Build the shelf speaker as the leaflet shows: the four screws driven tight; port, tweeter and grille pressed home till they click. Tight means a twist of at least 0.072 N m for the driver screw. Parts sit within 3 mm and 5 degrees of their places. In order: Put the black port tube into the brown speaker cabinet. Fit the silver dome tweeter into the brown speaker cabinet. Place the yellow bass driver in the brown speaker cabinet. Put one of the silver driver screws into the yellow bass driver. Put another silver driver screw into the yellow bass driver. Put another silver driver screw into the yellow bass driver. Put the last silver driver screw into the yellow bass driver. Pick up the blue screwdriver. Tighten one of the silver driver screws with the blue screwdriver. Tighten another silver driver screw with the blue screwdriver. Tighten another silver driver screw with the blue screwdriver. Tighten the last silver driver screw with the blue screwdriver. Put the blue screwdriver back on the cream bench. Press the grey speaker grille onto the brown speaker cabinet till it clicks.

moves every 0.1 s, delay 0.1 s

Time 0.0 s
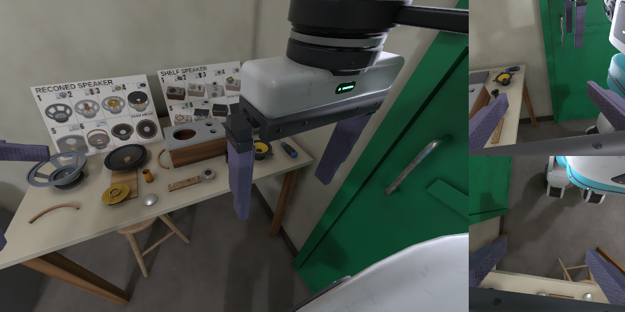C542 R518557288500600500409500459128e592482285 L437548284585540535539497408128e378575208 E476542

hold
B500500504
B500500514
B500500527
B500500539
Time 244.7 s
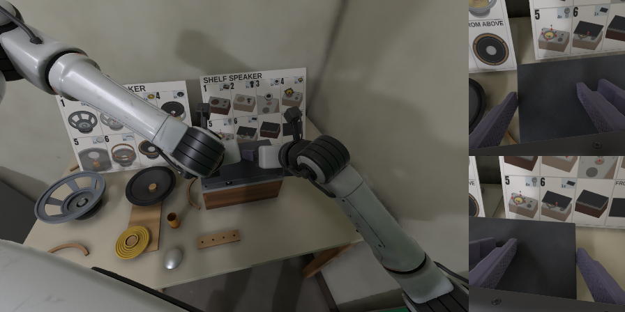C545 R519602348477566571597513520096e582595254 L485602341498576564598488517096e421518315 E518546

R494503499499498500500 L504502500499501499500
R495503499 L504503500
R495504499 L504504500
R495505499 L504506500
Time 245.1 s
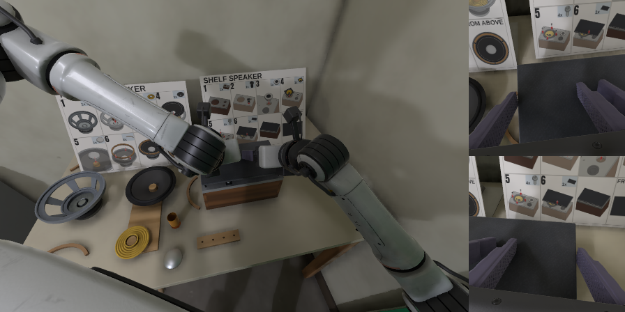C545 R519603348476567570597514520096e581595255 L485603341497577563598489517096e421518315 E518546

R495506499 L504507500
R494506499 L504507500
R494507499 L504508500
R494508498 L503509500
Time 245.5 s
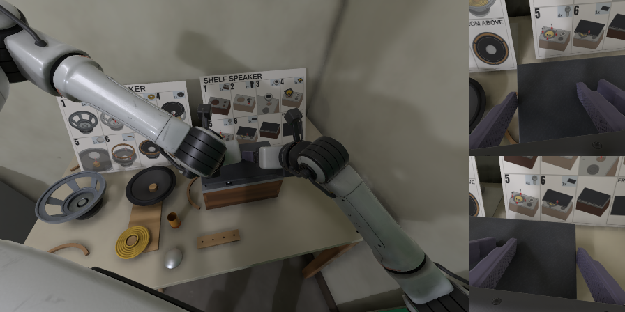C545 R519603349475567570597514520097e582595254 L485603342497577564598489518096e422519316 E518546

R494508499 L503510500e504501500
R494505499 Le502500500
R494505499 L503505501
hold
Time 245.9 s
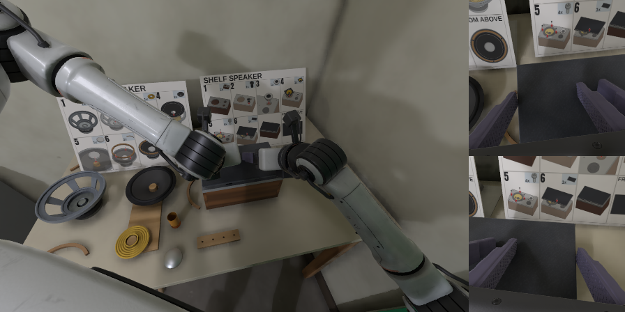C545 R519605348476567571597513520096e582595254 L485605341498577564598488518096e422519316 E518546

hold
R494502499 L503501501
R494499499 L503499501
R494498499 L503498501
hold
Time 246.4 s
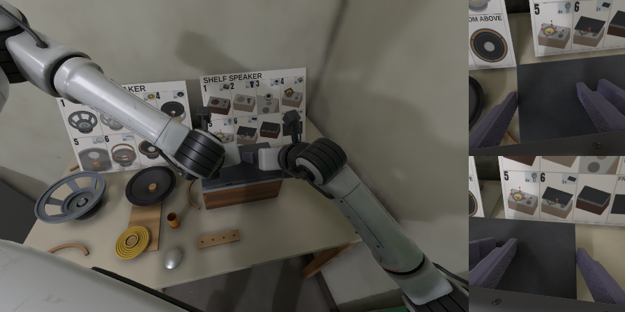C545 R519605348476567570597513520096e582595254 L485605341498578563598488518096e422519315 E518546

hold
R498499500 L501499500
R502499500 L498499500
R508495500 L493496498
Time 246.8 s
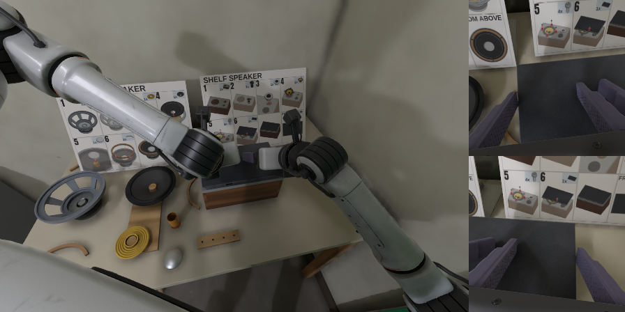C545 R520605348476568569597514521095e582595254 L485605341499578563598488517095e421519315 E518546

R514490500 L488490495
R517481496 L486480490
R519474492 L485472487e482482486
R518472490 L486472486e483483486
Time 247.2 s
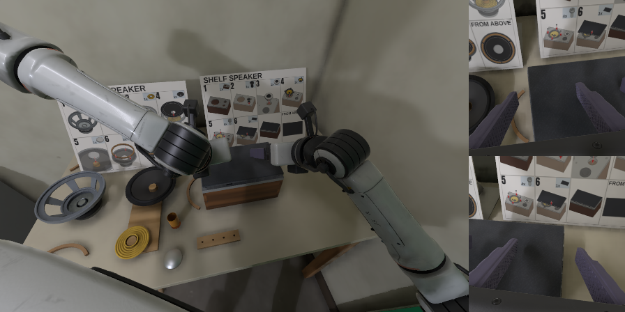C545 R526598347475567570597514522094e586593253 L480598338499577563598487516094e415516312 E518546

R516475491 L488475488e484487487
R512481494 L490481491e488493490
R509488496 L493487494e492494492
R505494498 L496494497e497497496
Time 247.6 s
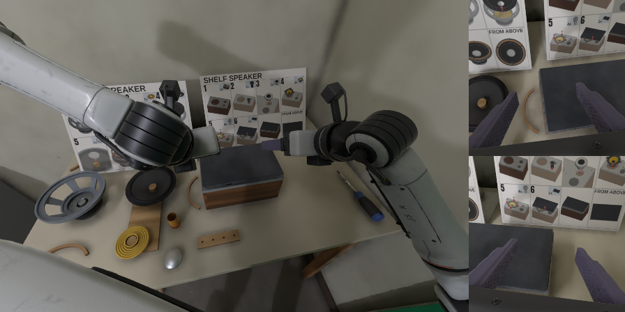C545 R532588343475567570597514522094e591589254 L475588333499577563598487516094e407511307 E518546

hold
hold
hold
hold
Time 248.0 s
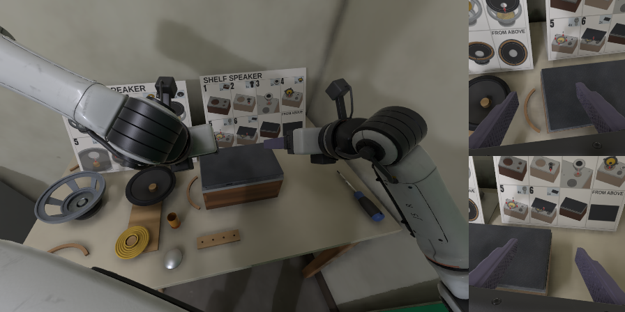C545 R533587343475567570597514522094e592589254 L475587332499577563598488517094e406510305 E518546

hold
hold
hold
hold
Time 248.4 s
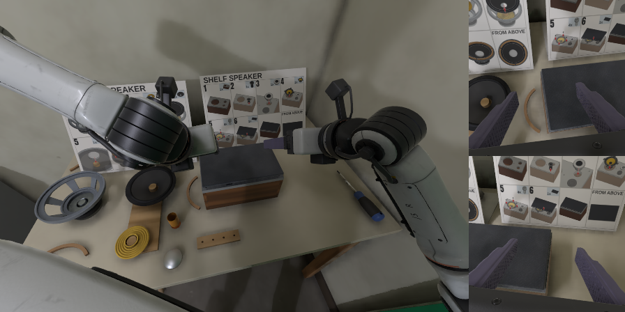C545 R533587343475567570597514522094e592589254 L475587332499577563598488517094e406510306 E518546

done
